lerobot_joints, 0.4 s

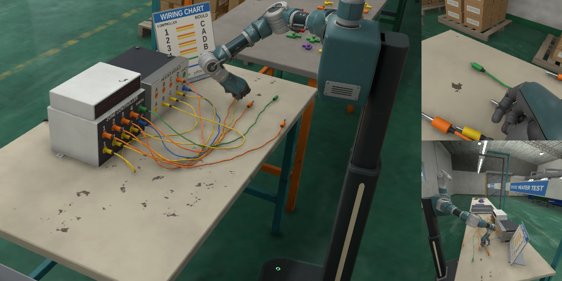R joints 72 48 -107 78 -95 103 43, 421 -379 884, 0 -46 -89, -100 -1 1, 11, tips 18 28 106, 18 65 108, 6 44 74, -10 40 66, -21 39 60. Torso joints 803. Base. Camera 107 1688 1948, 16 -83 -53, -97 -24 7
{"j1.pos": 72.2, "j2.pos": 48.0, "j3.pos": -107.5, "j4.pos": 78.2, "j5.pos": -95.5, "j6.pos": 103.0, "j7.pos": 42.5, "grip.pos": 11, "thumb_x.pos": 17.8, "thumb_y.pos": 28.4, "thumb_z.pos": 106.4, "index_x.pos": 17.6, "index_y.pos": 65.2, "index_z.pos": 107.9, "middle_x.pos": 6.1, "middle_y.pos": 43.7, "middle_z.pos": 74.2, "ring_x.pos": -9.8, "ring_y.pos": 40.1, "ring_z.pos": 66.1, "little_x.pos": -21.2, "little_y.pos": 39.2, "little_z.pos": 60.0, "t1.pos": 803.2, "forward.pos": 0.0, "left.pos": 0.0, "turn_left.pos": 0.0}

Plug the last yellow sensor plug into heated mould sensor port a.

{"j1.pos": 70.2, "j2.pos": 48.1, "j3.pos": -108.1, "j4.pos": 74.7, "j5.pos": -96.8, "j6.pos": 100.4, "j7.pos": 39.5, "grip.pos": 12, "thumb_x.pos": 17.7, "thumb_y.pos": 28.2, "thumb_z.pos": 106.4, "index_x.pos": 17.6, "index_y.pos": 65.2, "index_z.pos": 107.8, "middle_x.pos": 5.7, "middle_y.pos": 43.7, "middle_z.pos": 73.8, "ring_x.pos": -9.9, "ring_y.pos": 40.1, "ring_z.pos": 66.7, "little_x.pos": -20.9, "little_y.pos": 39.2, "little_z.pos": 60.2, "t1.pos": 803.2, "forward.pos": 0.1, "left.pos": 0.0, "turn_left.pos": 0.0}
